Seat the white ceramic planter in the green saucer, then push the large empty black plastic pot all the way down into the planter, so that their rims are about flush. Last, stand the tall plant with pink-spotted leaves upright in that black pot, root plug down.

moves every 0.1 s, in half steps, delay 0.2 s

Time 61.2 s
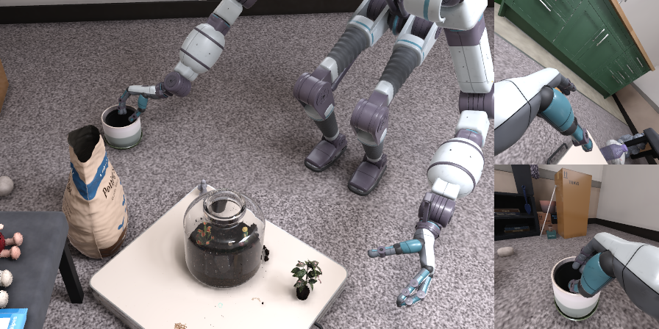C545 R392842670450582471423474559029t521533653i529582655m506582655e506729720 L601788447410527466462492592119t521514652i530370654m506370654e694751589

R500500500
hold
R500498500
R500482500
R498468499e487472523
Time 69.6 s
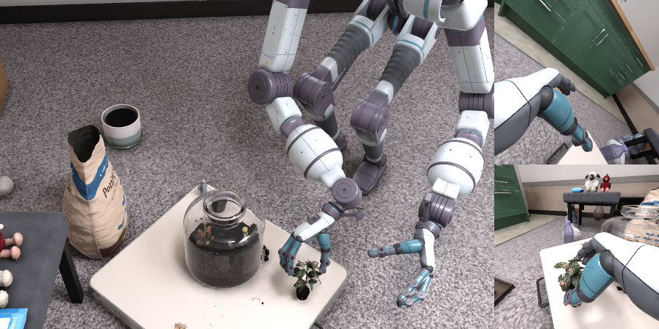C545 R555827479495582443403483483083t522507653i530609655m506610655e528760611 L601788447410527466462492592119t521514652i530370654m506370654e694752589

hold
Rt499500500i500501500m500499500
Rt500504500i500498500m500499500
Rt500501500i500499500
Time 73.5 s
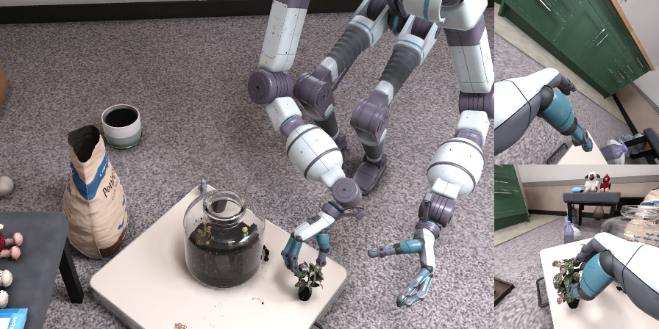C545 R555827479495582443403483483047t522523653i529589654m506591655e528760611 L601788447410527466462492592119t521514652i530370654m506370654e694752589

R501460498t499506500
R500454500
R500458500e487498502
R500470500t499506499i501498499m500495499e488496498
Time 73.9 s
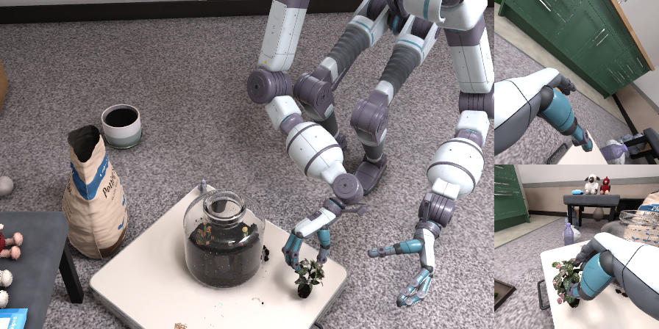C545 R555821479495582443403483483046t522524653i529589654m506591655e527760611 L601788447410527466462492592119t521514652i530370654m506370654e694752589

R500484500
hold
hold
hold
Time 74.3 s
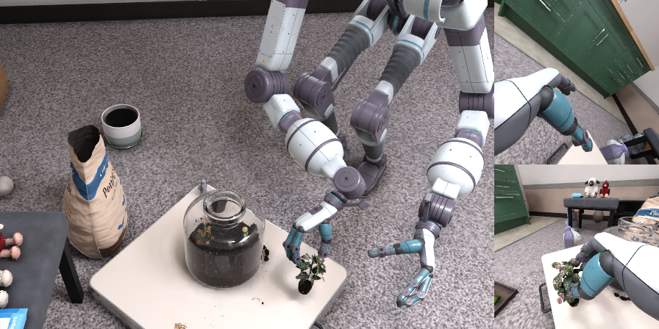C545 R555815479496582443403483483045t521524653i530588654m506590655e525760611 L601788447410527466462492592119t521514652i530370654m506370654e694751589

R499482502
R499462510
R498440529
R497432550500502500500e472504537
R493428572e465504551
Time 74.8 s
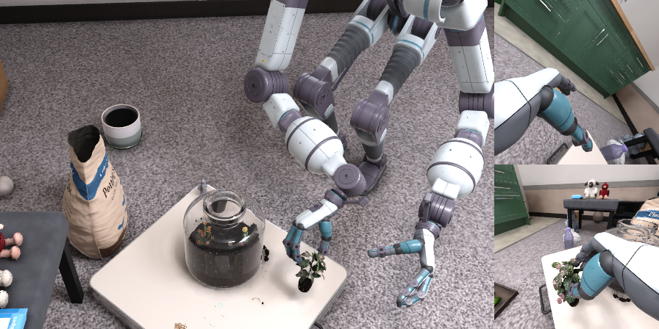C545 R555812480495582443403483483045t521524653i530588654m506590655e524760613 L601788447410527466462492592119t521514652i530370654m506370654e694751589

R486434586500504500500e462504565
R479444601501506498500e463502578
R473454605501506498500t501507499i500498500e462500582
R464464606503506499500e458494587
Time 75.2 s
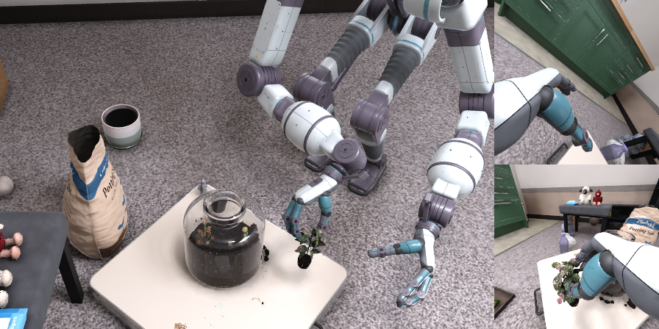C545 R553798493495582443403483484045t521524653i530588654m506590655e518760623 L601788447410527466462492592119t521514652i530370654m506370654e694752589

R458474606503506499500e475498604
R451480606501506498500e487496619
R447488606501506498500e479488618
R439492604500508500500e458474604
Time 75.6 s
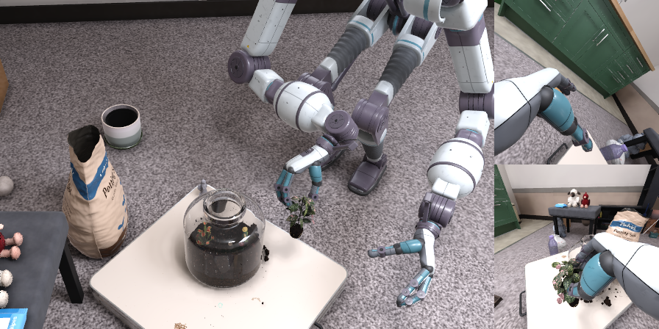C545 R546790515494583444402485488045t522524653i530588654m506590655e510760641 L601788447410527466462492592119t521514652i530370654m506370654e694751589

R436498600500508500500e448464598
R431500596500506500500e447456596
R428504593501506498500e445450595
R425508592503506499500e444444590
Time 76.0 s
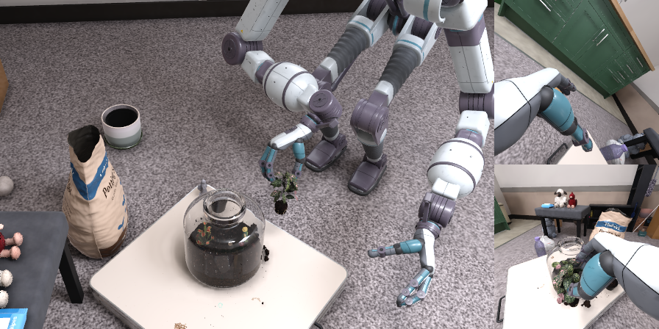C545 R535788536493583445401486492045t522524653i530588654m506590655e503755664 L601788447410527466462492592119t521514652i530370654m506370654e694752589

R421510589502508501500e444436586
R418512585500508500500e445430582
R417516583501508498500e446426578
R414518580501508498500e446422572
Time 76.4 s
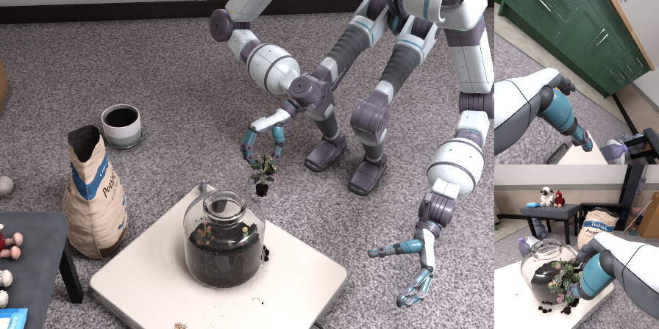C545 R519789555491583446401487496045t522524653i530588654m506590655e491744683 L601788447410527466462492592119t521514652i530370654m506370654e694752589

R413518577500508500500e449418565
R411518576500508500500e452418557
R412520575502508501500e454418551
R409520571500508500500
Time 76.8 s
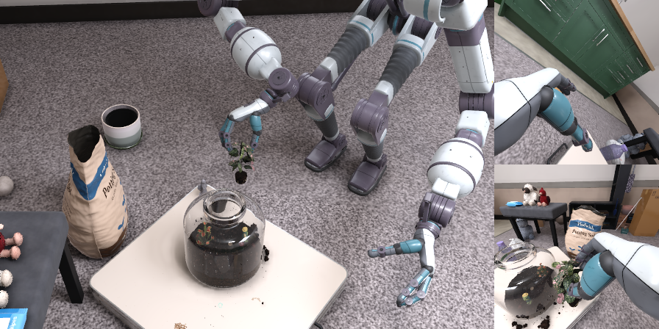C545 R502792572489583446401488502045t522524653i530588654m506590655e480727698 L601788447410527466462492592119t521514652i530370654m506370654e694751589

R409520571500508500500
R409522571500508500500
R407520569500508500500
R405520568500510500500
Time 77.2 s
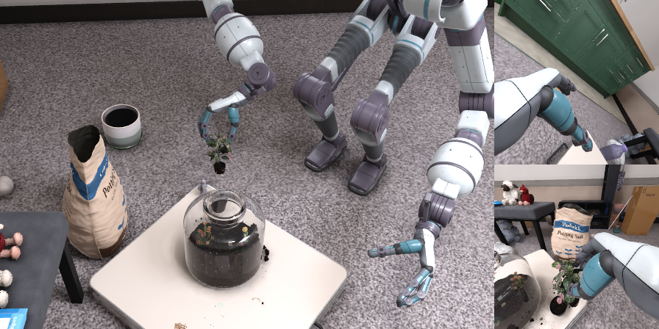C545 R483796587487583446401489507045t522524653i530588654m506590655e472710708 L601788447410527466462492592119t521514652i530370654m506370654e694751589

R405520568500510500500e469430514
R405520568502510501500
R404518567502510501500
R405518568500510500500
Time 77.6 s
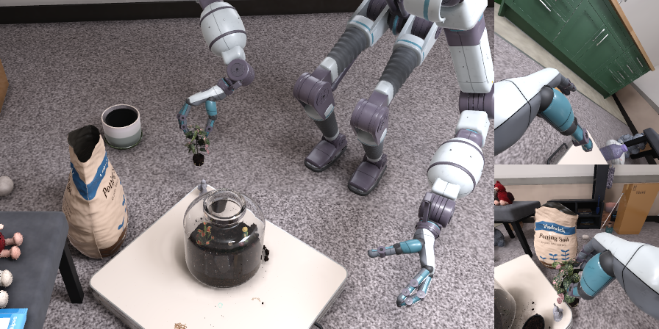C545 R464801601484583447401489513045t522524653i530588654m506590655e466695713 L601788447410527466462492592119t521514652i530370654m506370654e694751589

R404516567500508500500
R405516568500508500500
R405514568500510500500
R407512571499510502500
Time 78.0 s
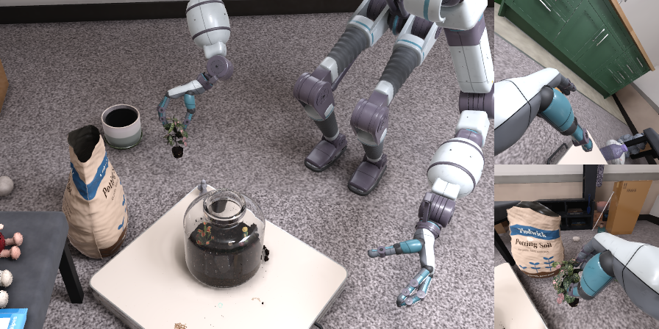C545 R444805615481583448402489519045t522524653i530588654m506590655e462684715 L601788447410527466462492592119t521514652i530370654m506370654e694751589

R409510571499510502500
R410508574500510500500
R410504574500510500500
R410502578502508501500
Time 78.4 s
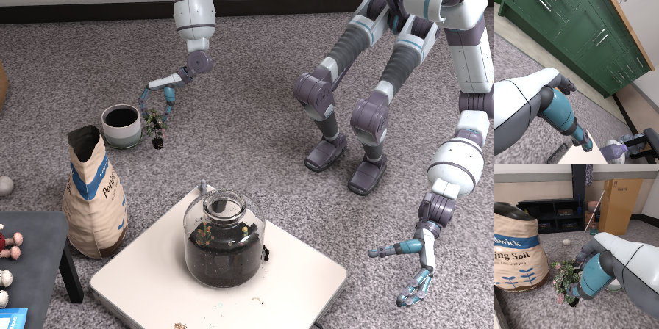C545 R424807629477582448404489525045t522524653i530588654m506590655e459676716 L601788447410527466462492592119t521514652i530370654m506370654e694751589

R413500582502508501500
R416494585500508500500
R422492587499508502500
R429486591501506503500
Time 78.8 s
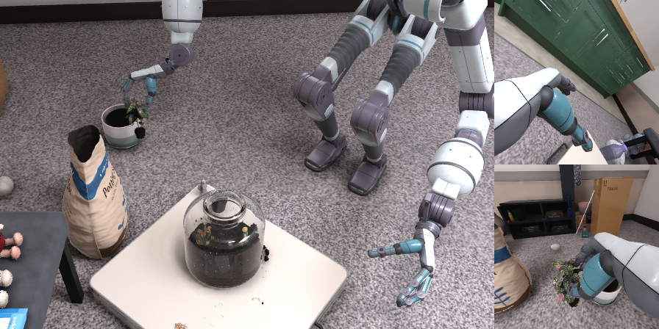C545 R406808645474582450406489531045t522524653i530588654m506590655e458669716 L601788447410527466462492592119t521514652i530370654m506370654e694751589

R435484593502506501500
R444480590
R460484581
R476492561500502500500
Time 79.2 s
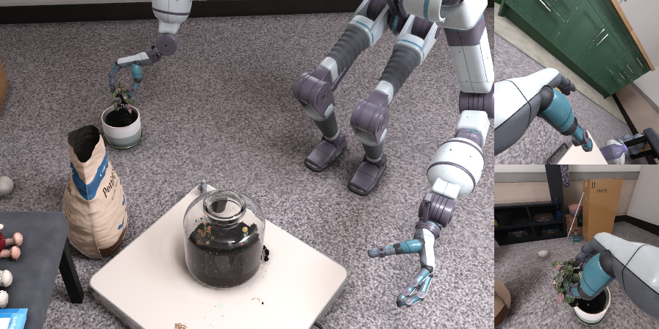C545 R391806664472582450407489535045t522524653i530588654m506590655e456662716 L601788447410527466462492592119t521514652i530370654m506370654e694751589

R488502540
R493504519
hold
hold
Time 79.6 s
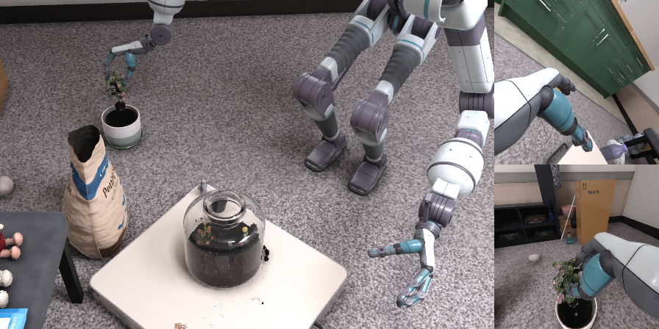C545 R385804677471582450407490536045t522524653i530588654m506590655e456658716 L601788447410527466462492592119t521514652i530370654m506370654e694751589

hold
hold
R497518501
R495536502
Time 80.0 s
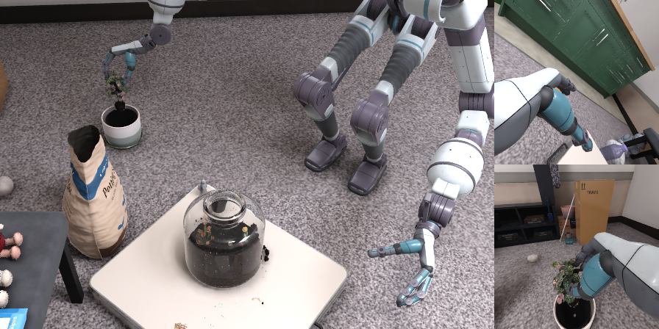C545 R384804678471582451407489536045t522524653i530588654m506590655e456659716 L601788447410527466462492592119t521514652i530370654m506370654e694751589

R495560502e515566505
R491572501e520578503
R496582501e523590500
R497582501e527590497
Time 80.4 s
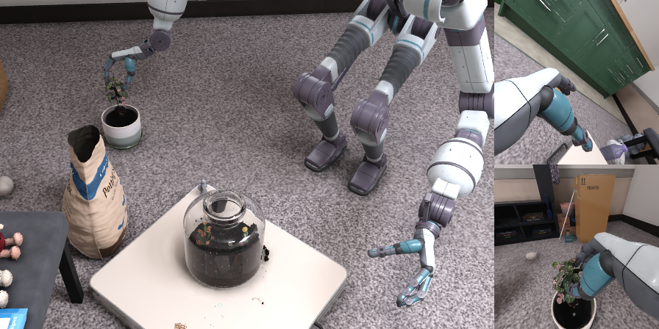C545 R383813678471582451407489536045t522524653i530588654m506590655e458666717 L601788447410527466462492592119t521514652i530370654m506370654e694751589

R502576501
R500566500
R501550503
R500536500
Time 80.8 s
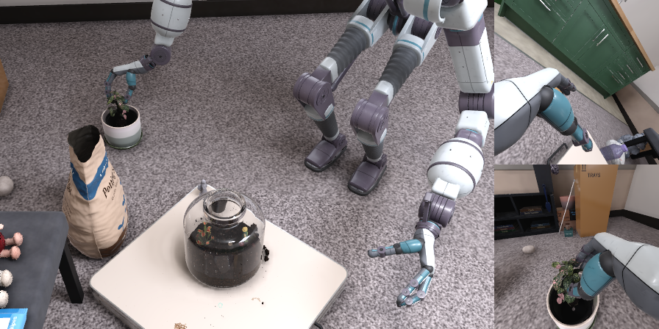C545 R383829678472582451407490536045t522524653i530588654m506590655e463684716 L601788447410527466462492592119t521514652i530370654m506370654e694752589

R500528500
R502528501
R499526502
R500522500
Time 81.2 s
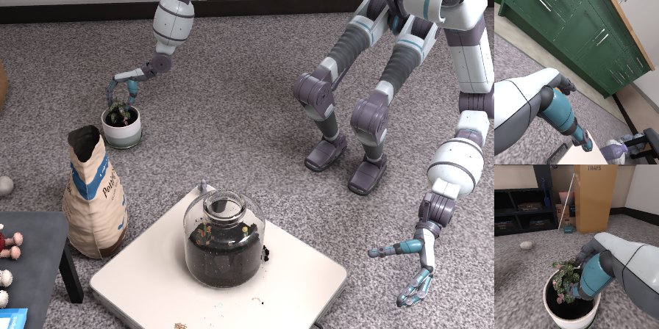C545 R383837678471582451407489536045t522524653i530588654m506590655e466694715 L601788447410527466462492592119t521514652i530370654m506370654e694752589

R500514500
hold
Rt498506499i500499500m500494499
hold
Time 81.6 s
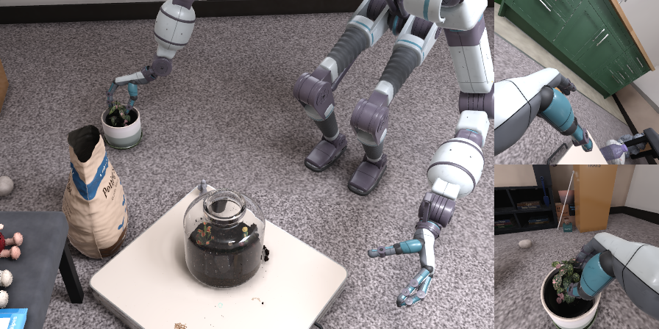C545 R383840678471582451407489536045t523524653i530588654m506590655e468699713 L601788447410527466462492592119t521514652i530370654m506370654e694752589

Rt499505499m500496499
Rt500502500i500499500m500499500
Rt501500500i500501500m500501500
Rt500499500m500501500
Rm500501500
Rt499499500i500502500m500501500
Rt499497500i500503500m500504500
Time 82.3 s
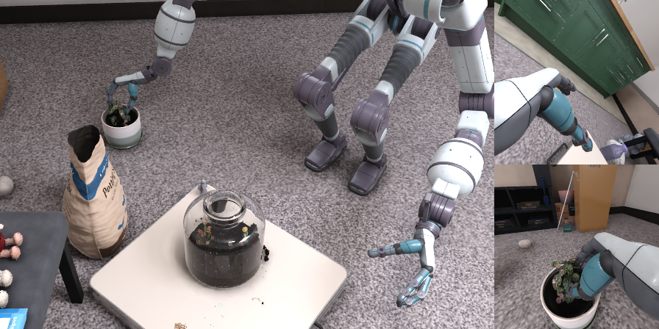C545 R383840678471582451408489536047t523523653i530589654m506591655e468699713 L601788447410527466462492592119t521514652i530370654m506370654e694752589

R501502498t499493500i500508500m500509500
Rt498488500i500511501m500512500
Rt498486500i500513501m500511500
Rt499492500i500510500
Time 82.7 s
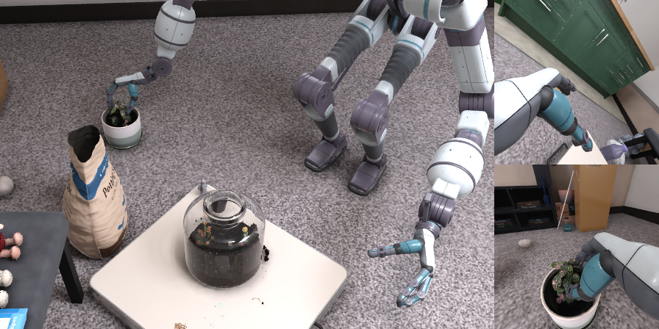C545 R383840678471582451407489536057t523518653i530594654m506597655e468699713 L601788447410527466462492592119t521514652i530370654m506370654e694752589

Rt500498500
hold
Ri500501500
hold
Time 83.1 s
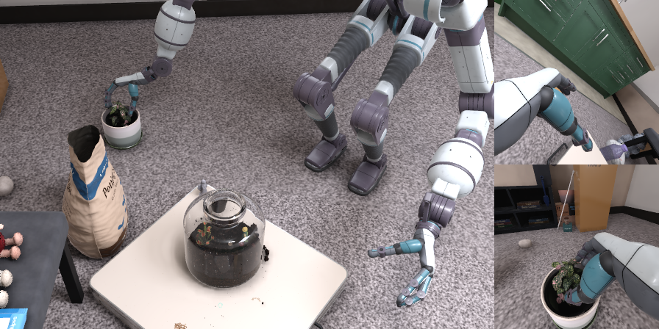C545 R383840678471582451407489536077t521509653i530606655m506606655e468699713 L601788447410527466462492592119t521514652i530370654m506370654e694752589

hold
Rt500497500i500503500m500503500
Rt500494500i500506500m500507500
Rt500490500i500509500m500510500
Rt500491500i500509500m500509500
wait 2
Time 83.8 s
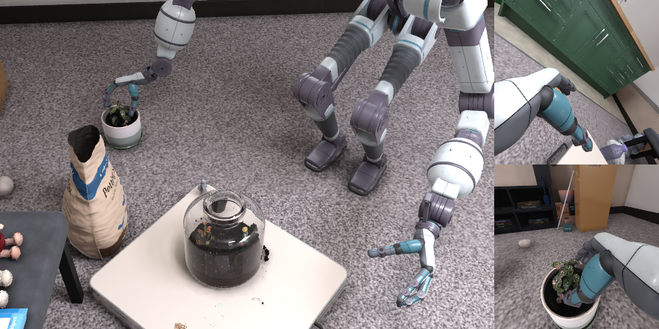C545 R383840678471582451407489536091t521502653i530614655m506614655e468699713 L601788447410527466462492592119t521514652i530370654m506370654e694752589

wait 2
R503494503t500497500i500503500m500503500
R505484510
R509474516
R510468519
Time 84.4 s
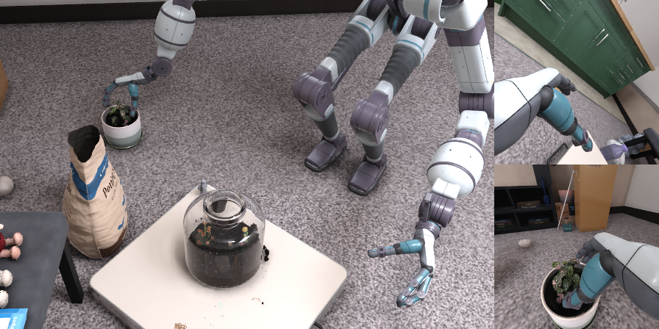C545 R383840678471582451407489536100t521497653i530619655m506618655e468699714 L601788447410527466462492592119t521514652i530370654m506370654e694752589

R512468519
R512466519
R514460526
R518446534
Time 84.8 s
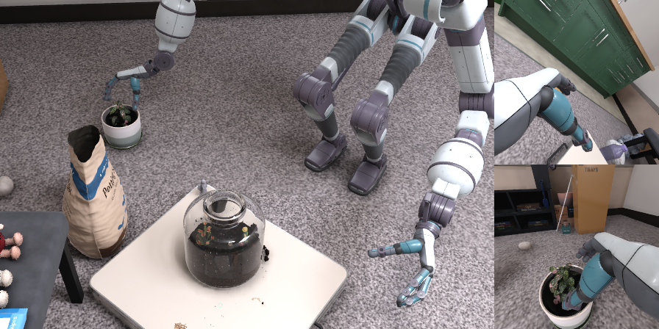C545 R385834682471582451408489537105t521495653i530621655m506620655e466691716 L601788447410527466462492592119t521514652i530370654m506370654e694752589

R523436538
R524432540
R521440535
R516456527
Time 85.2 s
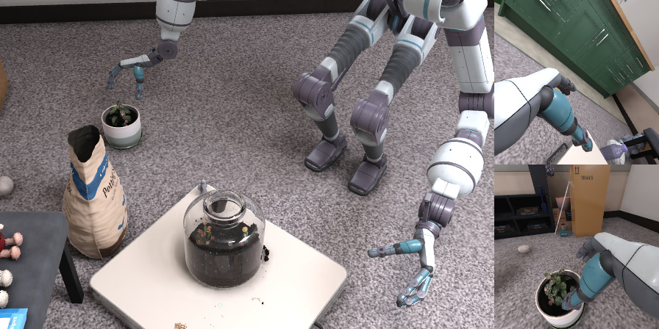C545 R389824688471582451408489537105t521495653i530621655m506620655e463678719 L601788447410527466462492592119t521514652i530370654m506370654e694752589

R509474516
hold
hold
hold
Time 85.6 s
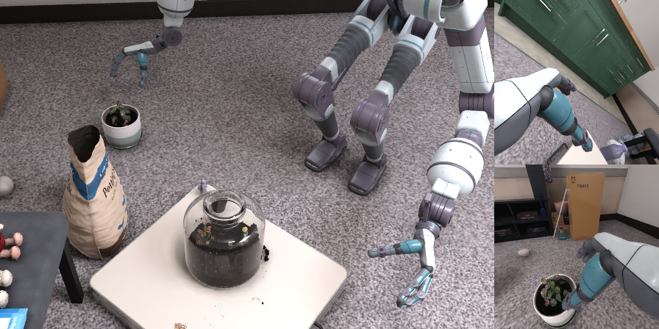C545 R392814694471582451408489537105t521495653i530621655m506620655e459666719 L601788447410527466462492592119t521514652i530370654m506370654e694752589

hold
hold
hold
hold
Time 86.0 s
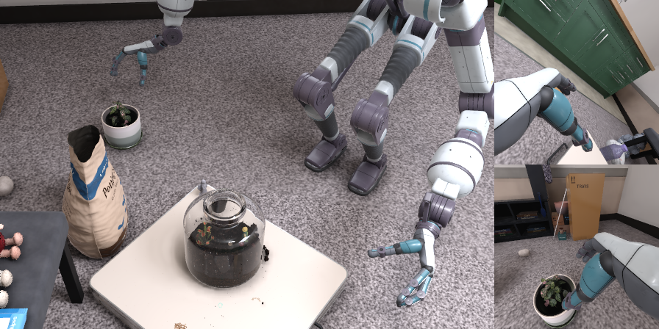C545 R392814694471582451407489536105t521495653i530621655m506620655e459666719 L601788447410527466462492592119t521514652i530370654m506370654e694752589

hold
hold
hold
hold
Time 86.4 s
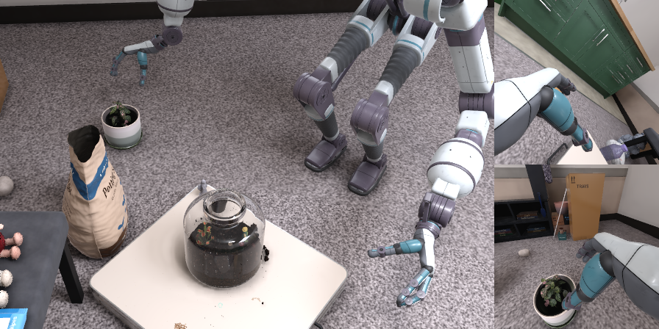C545 R392814694471582451407489536105t521495653i530621655m506620655e459666719 L601788447410527466462492592119t521514652i530370654m506370654e694752589

done
